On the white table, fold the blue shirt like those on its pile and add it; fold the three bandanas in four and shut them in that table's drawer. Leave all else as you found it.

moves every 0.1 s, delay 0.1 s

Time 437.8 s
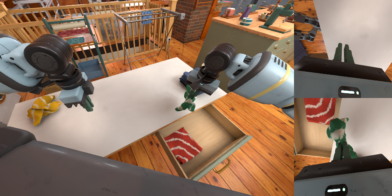C550 R555600338494599510419489557004e612558276 L447587313501600499479501598009e375547291 E512550

R474500516502513503500 L493500496501496501500
R472502518503512504500 L493500496500496501500
R470503520504512505500e479502512 L493500496500497500500
R471506520504512505500e479502511 L494500496500497500500
R472507520504512505500 L494500497500497500500
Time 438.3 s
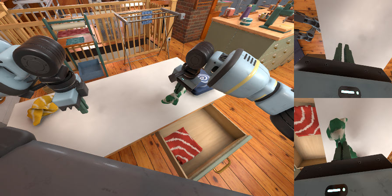C550 R538601349489598518437479575004e598559284 L443587310500600500472500596009e371546286 E512550

R475509517504512506500 L495500498500498500500
R481510513504511506500 L497500498500498500500
R490511507504509504500 L499500498500498500500
R497514500503507503500 L499500499500498500500
R505519490503504503500
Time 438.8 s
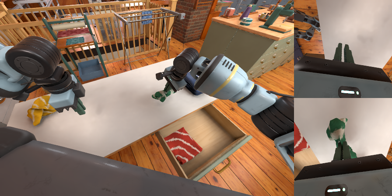C550 R529607354485595527455469584004e593565285 L441587309500600500468500595009e370546284 E512550

R510522482
R513518478
R513511477499500499500
R513507475497500499500e519501489
R514505474497500498500
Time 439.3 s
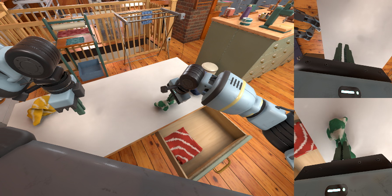C550 R536615342485595528456468584004e604570278 L441587309500600500468500595009e370546284 E512550

R515505474496500498500
R515505474496500498500
R515504474494500497500
R515504473492500496500
R513506475491500495500
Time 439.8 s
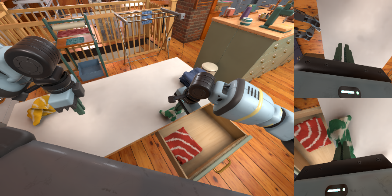C550 R543617329489597520455477586004e611571273 L441587309500600500468500595009e370546284 E512550

R512509478491500495500
R510516482491500495500
R508521487492500496500
R504515493495500497500
hold
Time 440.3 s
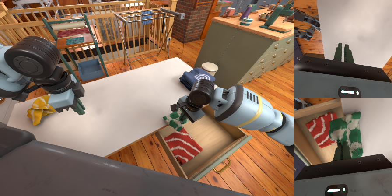C550 R549625319497600505453494588004e613572271 L441587309500600500468500595009e370546284 E512550

hold
hold
R500500500
R500503499499500500500e499497501
R500509499496500498500
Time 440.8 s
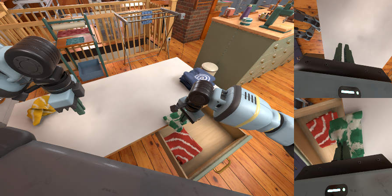C550 R549626319498600504453496588004e612573271 L441587309500600500468500595009e370546284 E512550

R500510500496500498500
R500507499
hold
hold
hold
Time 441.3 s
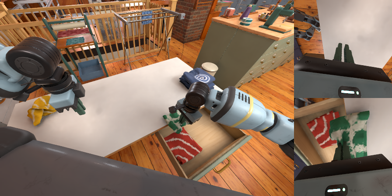C550 R549629319500600500453499588004e611573272 L441587309500600500468500595009e370546284 E512550

hold
hold
hold
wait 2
R499500503499500499500
R498501505
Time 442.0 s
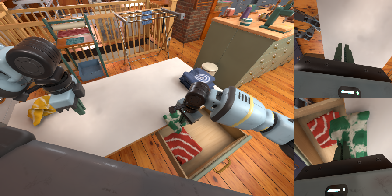C550 R549629319500600500453499588004e611573272 L441587309500600500468500595009e370546284 E512550

R496501507500501500500
R495501509500501500500
R494501510
R495501510
R494500510
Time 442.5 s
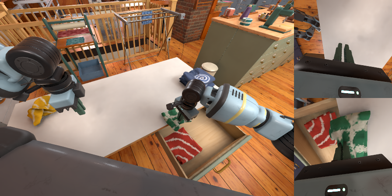C550 R546630324500600499454501589004e606573275 L441587309500600500468500595009e370546284 E512550

R495500510
R495500509
R495500510
R494500510
R494500510
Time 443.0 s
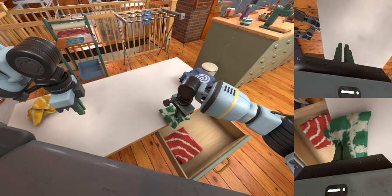C550 R544630328500600499454501589004e602573278 L441587309500600500468500595009e370546284 E512550

R495500510
R494500510
R494500510
R495500509
R496500508
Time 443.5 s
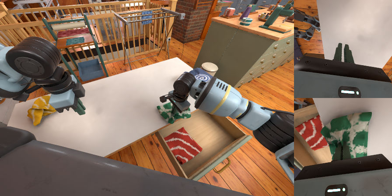C550 R540630334500600499454501589004e596573282 L441587309500600500468500595009e370546284 E512550

R497500506
hold
hold
hold
R500501500
R500503499
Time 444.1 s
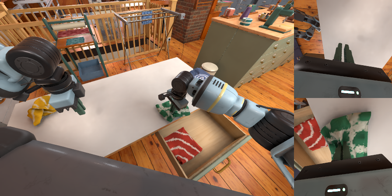C550 R540630336500600499454501589004e594573282 L441587309500600500468500595009e370546284 E512550

R500505498
R501506499
R501505500
R500504500
hold
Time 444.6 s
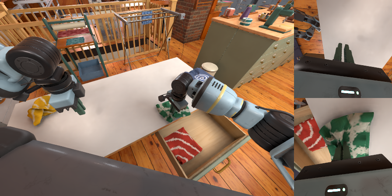C550 R540632336500600499454501589004e594574282 L441587309500600500468500595009e370546284 E512550

hold
R500503500500501500540
R500502500500500500540
R500501500500500500540
R501501500500500500538
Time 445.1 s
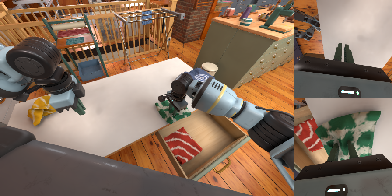C550 R540632336500600500454501589043e594574282 L441587309500600500468500595009e370546284 E512550

hold
R500501500
hold
hold
R500502500
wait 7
R501502498
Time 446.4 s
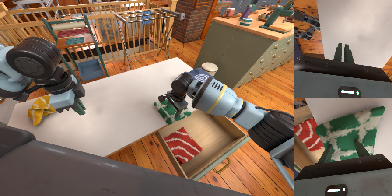C550 R540632336500600500454501589066e594574282 L441587309500600500468500595009e370546284 E512550

R502501496
R503501495
R503501494
R504501492
R504501491
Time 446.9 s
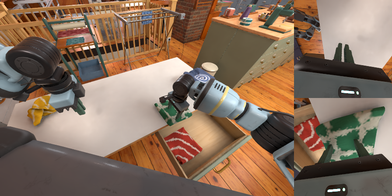C550 R541632333500600500454500589066e597574280 L441587309500600500468500595009e370546284 E512550

R505501492
R504501494
R502501496
hold
hold
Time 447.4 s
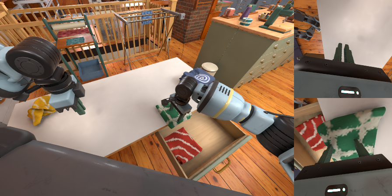C550 R543632330500600500454500589067e600575279 L441587309500600500468500595009e370546284 E512550

R500494500500500500490
R501487500501500500490
R501481499502500501490
R501478498504500502494
R503480497507500504500
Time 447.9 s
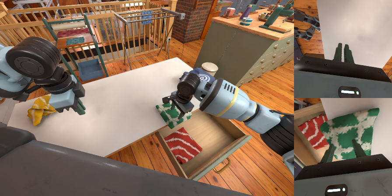C550 R543625330499600504454496589050e603572278 L441587309500600500468500595009e370546284 E512550

R505486494510500505500
R509491488512500506500
R512492483514500508500
R515493479515500508500
R515494478515500508500
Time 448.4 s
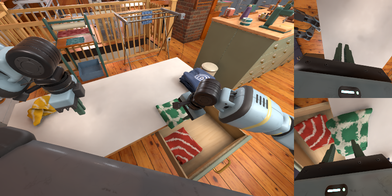C550 R548619323486595527456469585050e619574264 L441587309500600500468500595009e370546284 E512550

R514497480515500508500e532501458
R513500483515500508500
R512502484514500508500
R511505485514500508500
R511507486515500508500
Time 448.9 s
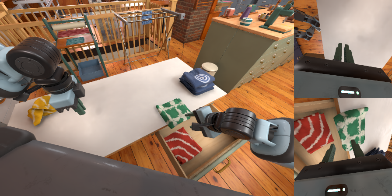C550 R555619313473581553463441572050e634575240 L441587309500600500468500595009e370546284 E512550

R511509488515500508500
R509510490515501508500
R506511493515501508500
R502512499515500508500
R499514504515500507500
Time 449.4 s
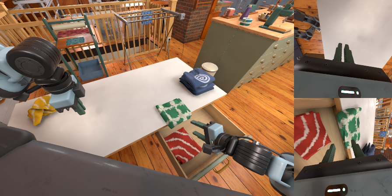C550 R559624309463558573474418551050e638578220 L441587309500600500468500595009e370546284 E512550

R496513507513500506500
R495510508509500505500
R498505505
R500502502
hold
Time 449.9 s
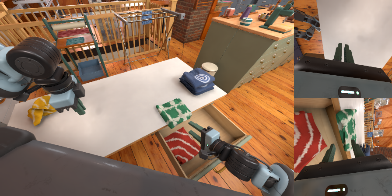C550 R558629311459545579480411540050e635586215 L441587309500600500468500595009e370546284 E512550

hold
R500500500501500500500 L506501503
L514502507500501499500
R500501501501500500500 L522503511499501498500
R500501501501500501500 L527504513499501497500
R500502501501500501500 L529505513500501497500
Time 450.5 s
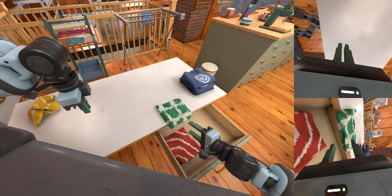C550 R558629311459543580480410538050e634587215 L448588313502600499469502595009e376548292 E512550

R499502501502500501500 L529505513500501497500
R499501501 L529505513500501497500
R499501501501500500500 L529506513499502497500
R500501502502500500500 L529507512499502497500
R499502502502500501500 L529508512500501497500
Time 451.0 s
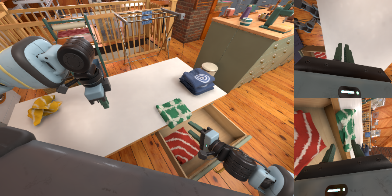C550 R557630312458541581481409536050e633588214 L463591319507600498471504596009e386551302 E512550

R499502502 L529508511500501497500e522503515
R499501502501500501500 L528508511500501497500
R499501502502499501500 L528508512500501497500
R499502502 L528508511499502497500
R499502502502500501500 L529509511499502497500
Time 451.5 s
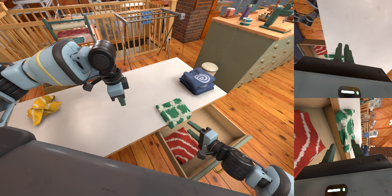C550 R557631313457538582482407533050e632591213 L480596326512599496474507596009e401554311 E512550

R499501502 L529509511500501497500
R499502502501500500500 L528509510500501497500
R499501503501500500500 L528509510500501497500
R499502503501500501500 L528510510500501497500
R499502502501500501500 L528510510500502497500e522505506
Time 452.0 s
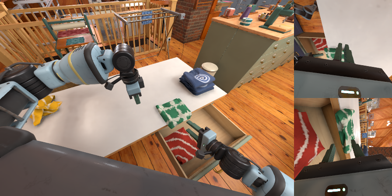C550 R556631314457535583483406531050e630594213 L496601332517598495477509597009e414558316 E512550

R499502502 L529510510499502497500e524503506
R499502503 L531510510499502497500
R499502503 L533511510500502497500
R499502503 L533512510500502497500
R498502503 L533512510499502497500
